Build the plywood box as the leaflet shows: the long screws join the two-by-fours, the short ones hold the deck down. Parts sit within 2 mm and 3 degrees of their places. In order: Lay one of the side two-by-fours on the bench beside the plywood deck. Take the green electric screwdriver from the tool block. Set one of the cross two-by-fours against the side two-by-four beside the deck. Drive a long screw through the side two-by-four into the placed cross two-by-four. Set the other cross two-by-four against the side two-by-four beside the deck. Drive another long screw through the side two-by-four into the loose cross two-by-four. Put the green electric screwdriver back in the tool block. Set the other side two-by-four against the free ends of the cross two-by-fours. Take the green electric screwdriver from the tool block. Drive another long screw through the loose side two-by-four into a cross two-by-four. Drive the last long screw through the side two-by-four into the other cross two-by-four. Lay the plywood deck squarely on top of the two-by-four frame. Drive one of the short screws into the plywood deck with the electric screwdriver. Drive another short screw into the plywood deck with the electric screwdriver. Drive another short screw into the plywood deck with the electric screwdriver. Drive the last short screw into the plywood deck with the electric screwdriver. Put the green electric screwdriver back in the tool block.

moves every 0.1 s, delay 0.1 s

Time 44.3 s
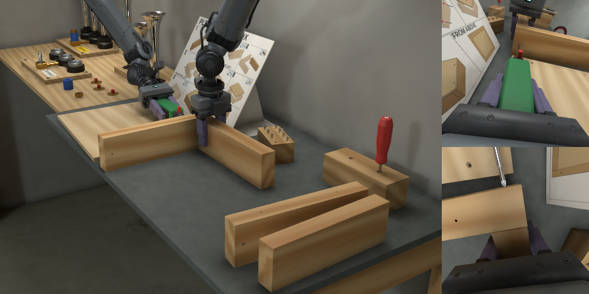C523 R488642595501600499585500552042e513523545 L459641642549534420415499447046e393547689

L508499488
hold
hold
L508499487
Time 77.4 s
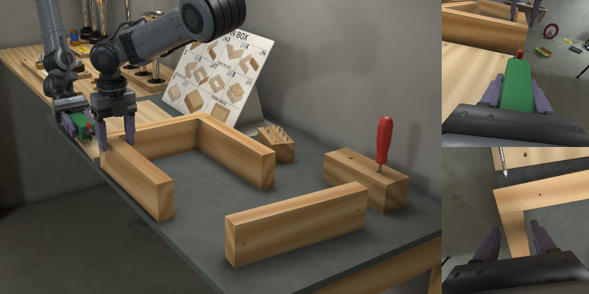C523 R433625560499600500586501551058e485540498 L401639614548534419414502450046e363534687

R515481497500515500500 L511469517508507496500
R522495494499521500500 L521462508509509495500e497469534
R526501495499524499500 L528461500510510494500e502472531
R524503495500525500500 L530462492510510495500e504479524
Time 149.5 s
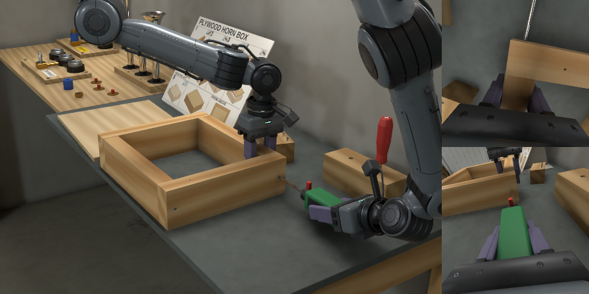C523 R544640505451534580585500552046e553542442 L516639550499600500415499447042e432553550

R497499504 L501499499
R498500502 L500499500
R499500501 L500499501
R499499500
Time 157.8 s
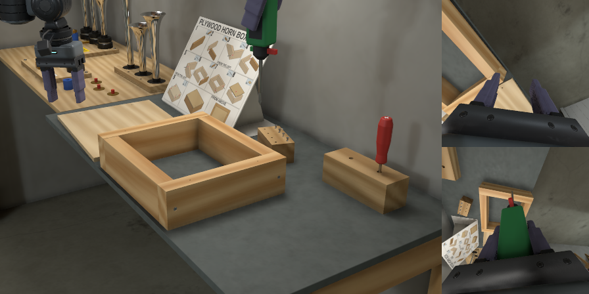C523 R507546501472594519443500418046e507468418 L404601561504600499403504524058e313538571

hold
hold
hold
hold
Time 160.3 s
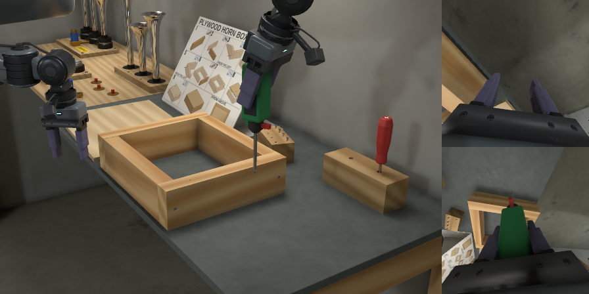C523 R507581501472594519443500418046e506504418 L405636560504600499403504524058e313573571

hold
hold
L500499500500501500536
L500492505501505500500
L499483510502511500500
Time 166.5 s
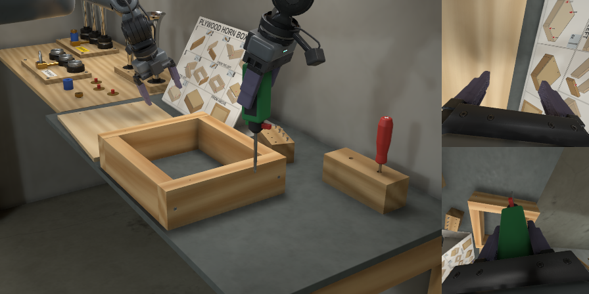C523 R507581501472594519443500418046e506504418 L453628653529594519583465544094e362537644

hold
hold
Le505491503
Le509484506
Le509483506
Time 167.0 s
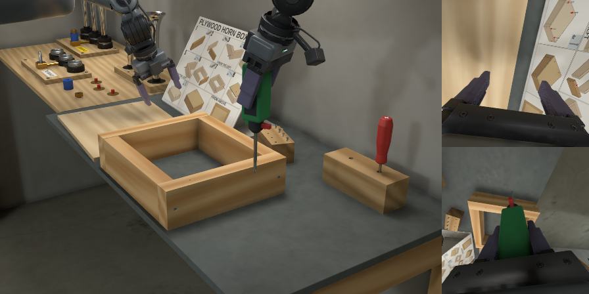C523 R507581501472594519443500418046e506504418 L453628653529594519583466544094e363534645

L500501499e511477508
Le512479506
Le511483504
Le512481504
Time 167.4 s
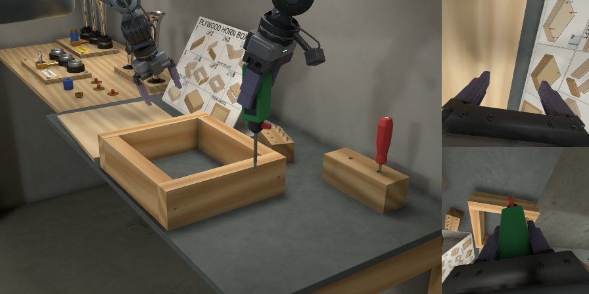C523 R507581501472594519443500418046e506504418 L453628653529594519583465544094e368525648

Le513482503
Le512483502
hold
hold
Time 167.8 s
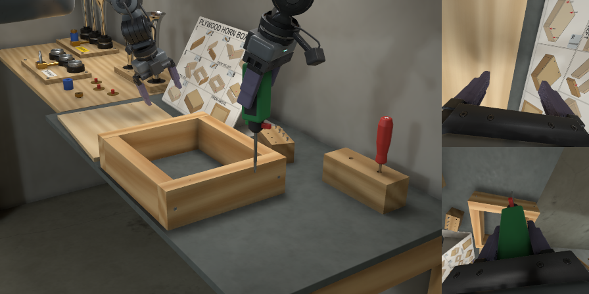C523 R507581501472594519443500418046e506504418 L453628653529594519583465544094e373518649

hold
L499502500497500505500
L498505499494500509500
L498507498491500514500
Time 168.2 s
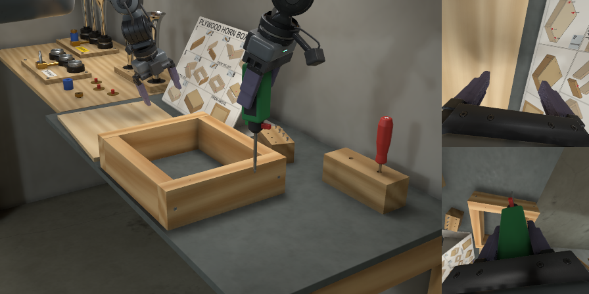C523 R507581501472594519443500418046e506504418 L452629653524596516584471545094e376519648

L495509497489500519500e542501489
L495509497488500521500e550505484
L495510497488500520500e552510478
L496517497490500515500e545517475
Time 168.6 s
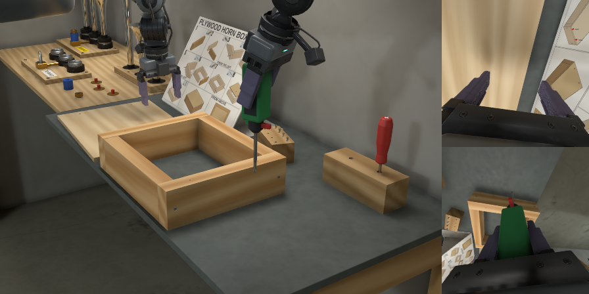C523 R507581501472594519443500418046e506504418 L450633652497600499588503547094e396521641

L498522498494500509500
L498521499
L500515501500500501500
L500513502
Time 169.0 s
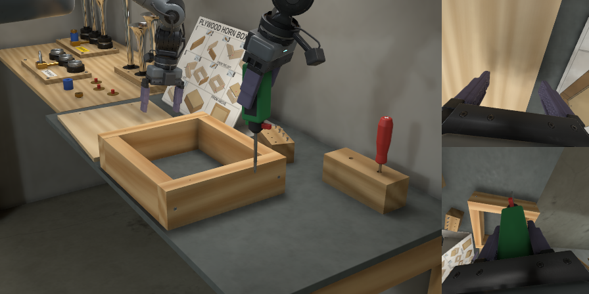C523 R507581501472594519443500418046e506504418 L449642651485598491587518546094e406529633

L501512501
L498509498
L496504497
L493502497
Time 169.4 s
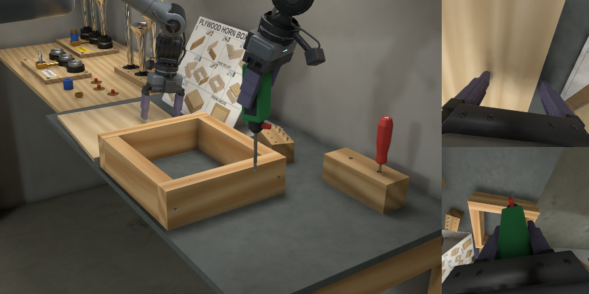C523 R507581501472594519443500418046e506504418 L449646651484598492587518546094e406531632

L492501496
L490500494
L486500493
L483500492
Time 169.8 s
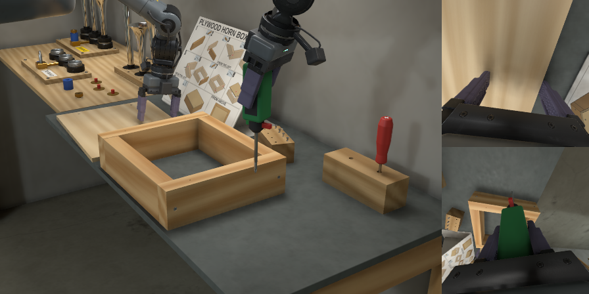C523 R508581501472594520443500418046e506504418 L446646649485599492587516547094e401530636

L483500491
L484501491
L484501492
L483501491
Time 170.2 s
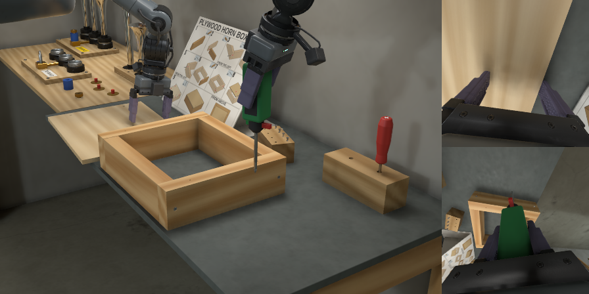C523 R508581501472594520443500418046e506504418 L440646646486599492587516546094e395529639

L483501491
L484501492
L486501492
L490500494
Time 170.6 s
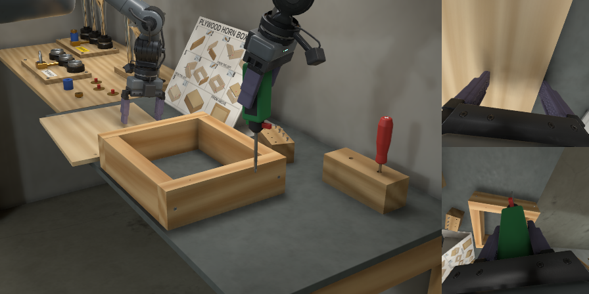C523 R508581501472594519443500418046e506504418 L435646643486599492587516547094e389528642

L495499497
L498494500
L500487501
L498479499
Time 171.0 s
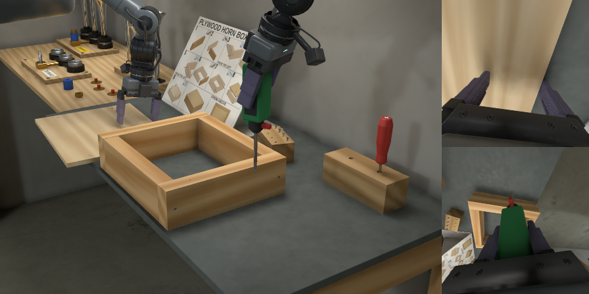C523 R507581501472594519443500418046e506504418 L433644642485599492587517546094e388526643

L494475496e489481509
L489473495
L488472494
L490478494
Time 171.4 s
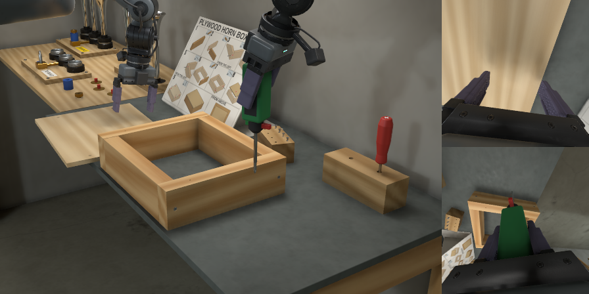C523 R507581501472594520443500418046e506504418 L430633641485599492587517546094e381518647

L494486496
L497493497
hold
hold
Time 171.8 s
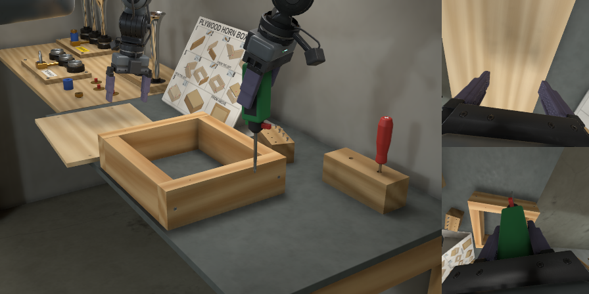C523 R507581501472594519443500418046e506504418 L427627639485598492587517546094e378516648

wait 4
L501500500
hold
hold
hold
L493504497502500496466
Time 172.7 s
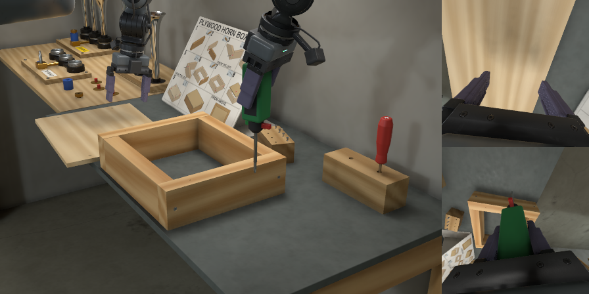C523 R507581501472594519443500418046e506504418 L427628639485598492587517546094e379516648

L485507493505500491500
L475510487508500485500
L470510483510500481500
L466506480511500479500
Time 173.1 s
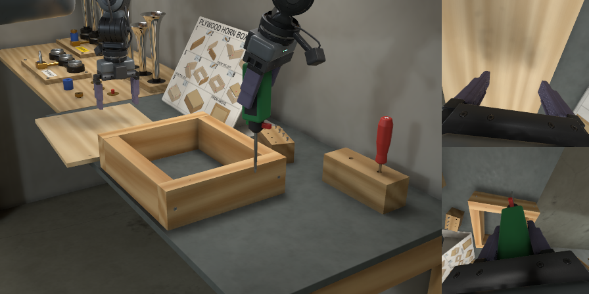C523 R507581501472594519443500418046e506504418 L417631634505600503588494547085e357517650

L466501480511501478500
L469497481510500480500
L473494484509500482500
L476492486509500483500e445497474
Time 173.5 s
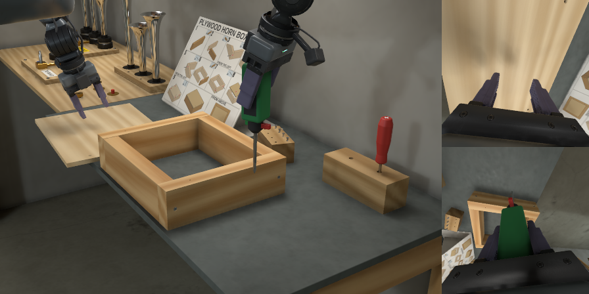C523 R507581501472594519443500418046e506504418 L404631626534592517581462543060e325517642

L475491487509500484500e456497476
L474490487509500484500e469498481
L475490487509500483500e479504485
L473492487510500482500
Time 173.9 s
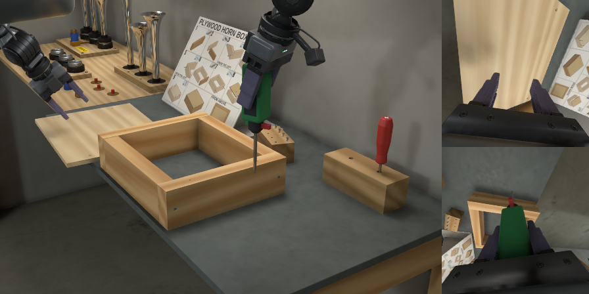C523 R507581501472594519443500418046e506504418 L393626620555579528569439538060e311517633

L471496486512501480500
L473502487513501479500e506541491
L475509486513500478500e506553484
L481513487510500481500e504551479
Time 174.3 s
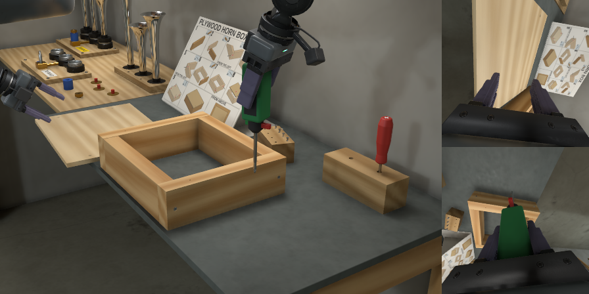C523 R507581501472594519443500418046e506504418 L380627615575553540547415525060e312532629

L489514490508501485500e502543477
L493515494507501488500e494534471
L493516494506500489500e485529463
L491520493507500487500e483532451
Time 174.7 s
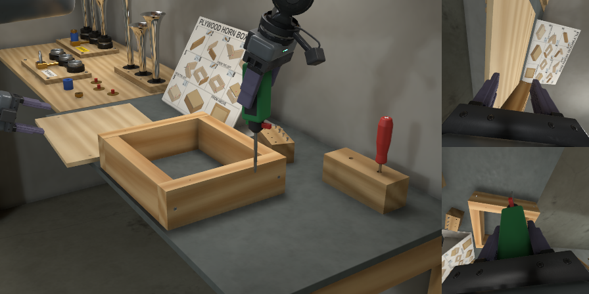C523 R507581501472594519443500418046e506504418 L376633612584532544529405515060e309548616

L490525494508500485500e487539437
L491527495509499485500e496543426
L498525500508499486500e511544428
L507522506507500489500e526540440
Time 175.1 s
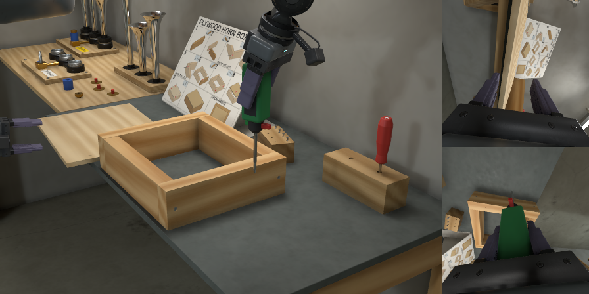C523 R507581500472594519443500418046e506504418 L373644610589507546505400504060e307567586

L517514512504500494500e521524468
L524505514e508506495
L522500515e500498507
L519500512e499498506
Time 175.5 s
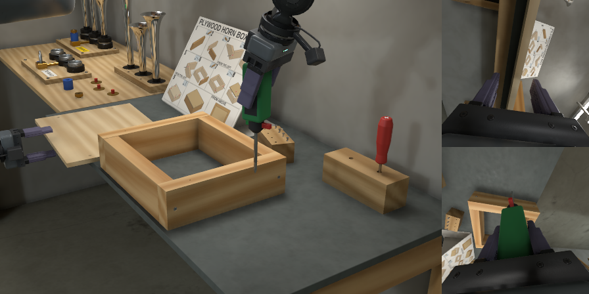C523 R507581501472594519443500418046e506504418 L381648615589500546500400500060e313573579

L516500508e499499504
L513500507e500500505
L508500505
hold
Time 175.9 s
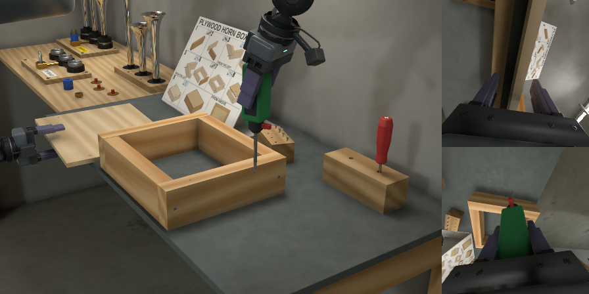C523 R507581501472594519443500418046e506504418 L387648618589500546500400500060e313572581

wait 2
L500500500500500500460
L500500500500500500460
L500500500500500500460
hold
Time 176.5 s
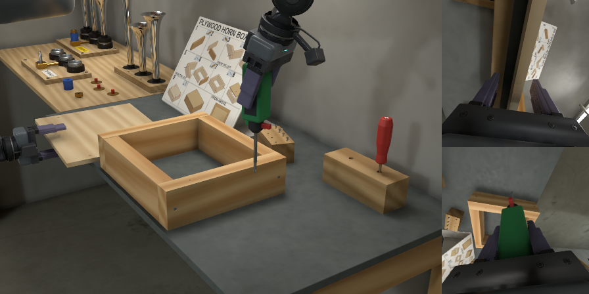C523 R507581501472594519443500418046e506504418 L387648618589500546500400500060e313572581

hold
L500500500500500500460
L500500500500500500464
hold
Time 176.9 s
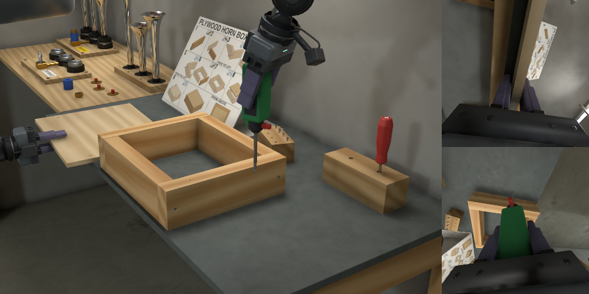C523 R507581501472594519443500418046e506504418 L387648618589500546500400500020e313572581

hold
hold
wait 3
L500496499501500498500
L500491499502500496500
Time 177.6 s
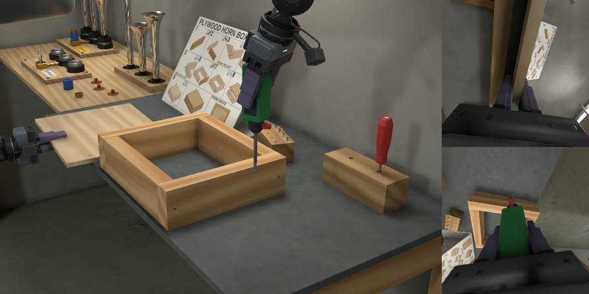C523 R507581501472594519443500418046e506504418 L387648618589500546500400500016e313572581

L501486500503500495500e497499492
L501481502503500494500
L501471503504499493500
L501462502
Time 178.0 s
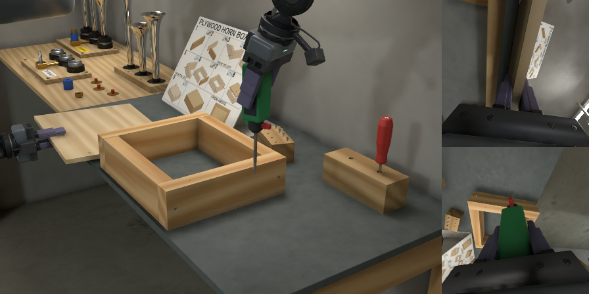C523 R507581501472594519443500418046e506504418 L387643618589498546498400499017e308568582

L501452502503501494500
L502445500
L506445494
L512452485e486476512
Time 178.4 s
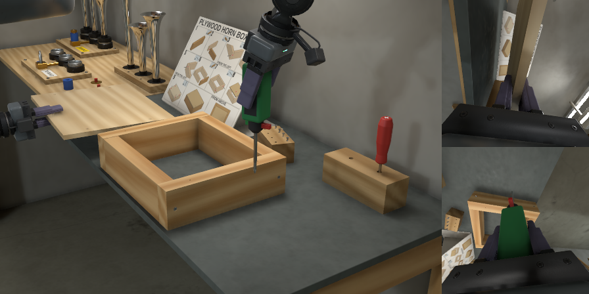C523 R507581501472594520443500418046e506504418 L387622617588496547496400498017e298554593

L522469471502500495500e493494493
L529486460502499495500e501513478
L532495454
L532496454502499496500
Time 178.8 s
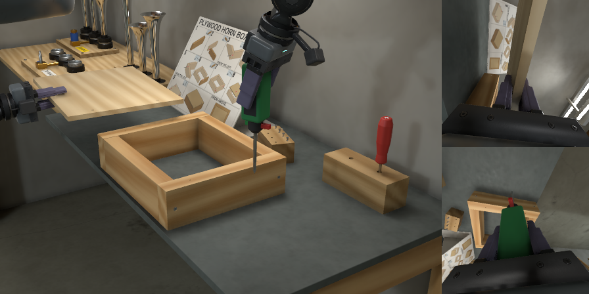C523 R507581501472594519443500418046e506504418 L397612603588495547496400497017e297555588

L531496456
L532496455501499496500
L532496455501499496500
L532496455501499496500
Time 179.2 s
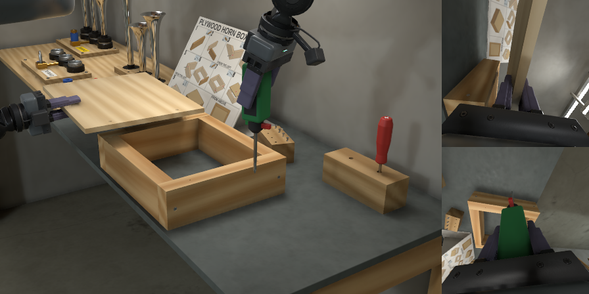C523 R507581501472594519443500418046e506504418 L410612583587495549496400497017e303565575

L531496455
L531496455502499497500
L531497455501499497500
L531497456501499496500
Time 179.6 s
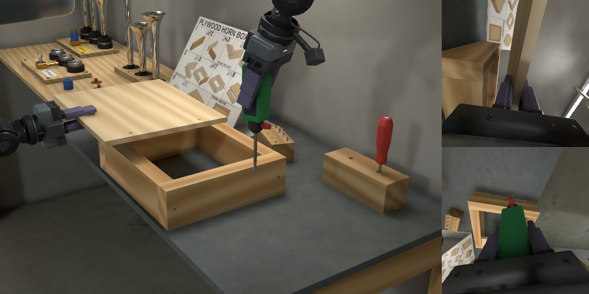C523 R507581501472594519443500418046e506504418 L423611563586495551496400497017e312573559

L531496456
L531497456502499497500
L527499460
L522501468
